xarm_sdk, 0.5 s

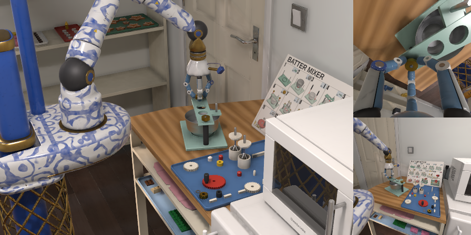R 520 56 926, 0 -1 -100, -99 -13 0, 28, tips 0 -23 147, 17 10 146, -21 10 147. Base. Camera -266 -1564 1753, 35 82 -45, 91 -41 -4
arm.set_servo_cartesian([519.6, 56.5, 925.7, 180.0, -0.8, -82.3])
arm.set_gripper_position(168)
arm.move_thumb(0.0, -22.5, 146.7)
arm.move_index(17.4, 10.1, 146.4)
arm.move_middle(-21.4, 10.0, 146.6)
base.move(0.0, 0.0, 0.0)

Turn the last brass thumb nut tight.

arm.set_servo_cartesian([519.4, 55.6, 925.4, 180.0, -0.8, -82.3])
arm.set_gripper_position(219)
arm.move_thumb(0.0, -26.5, 146.7)
arm.move_index(22.4, 13.1, 146.4)
arm.move_middle(-23.7, 13.2, 146.5)
base.move(0.0, 0.1, 0.0)
